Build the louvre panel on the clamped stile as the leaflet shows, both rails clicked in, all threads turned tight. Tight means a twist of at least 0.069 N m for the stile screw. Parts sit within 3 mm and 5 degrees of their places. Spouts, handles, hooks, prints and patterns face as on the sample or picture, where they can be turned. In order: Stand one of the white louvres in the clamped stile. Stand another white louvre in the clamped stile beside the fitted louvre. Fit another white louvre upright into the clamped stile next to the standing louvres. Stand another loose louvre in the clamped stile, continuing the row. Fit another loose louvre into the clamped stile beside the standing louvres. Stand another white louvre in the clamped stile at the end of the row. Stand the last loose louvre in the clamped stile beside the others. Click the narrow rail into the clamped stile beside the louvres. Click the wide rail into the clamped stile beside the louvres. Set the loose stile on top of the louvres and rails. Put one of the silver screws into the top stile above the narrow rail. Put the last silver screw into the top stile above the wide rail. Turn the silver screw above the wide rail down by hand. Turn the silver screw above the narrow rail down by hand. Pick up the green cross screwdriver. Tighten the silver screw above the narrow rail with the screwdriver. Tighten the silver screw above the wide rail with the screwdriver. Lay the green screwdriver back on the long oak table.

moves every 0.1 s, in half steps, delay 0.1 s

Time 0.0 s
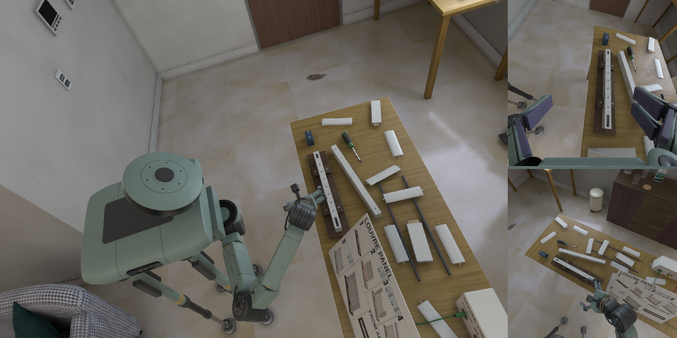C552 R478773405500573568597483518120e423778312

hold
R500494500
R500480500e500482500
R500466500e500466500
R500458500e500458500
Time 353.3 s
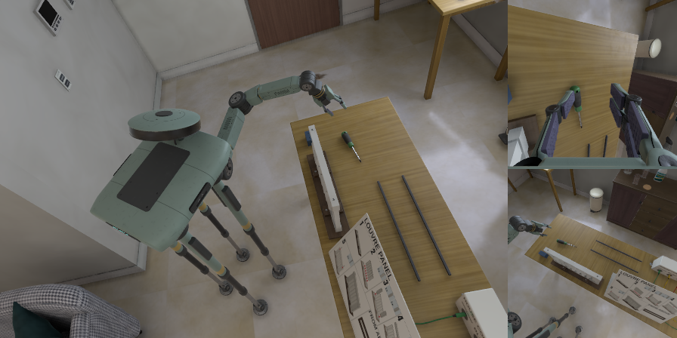C552 R527801539547588504587453514060e412773551

done
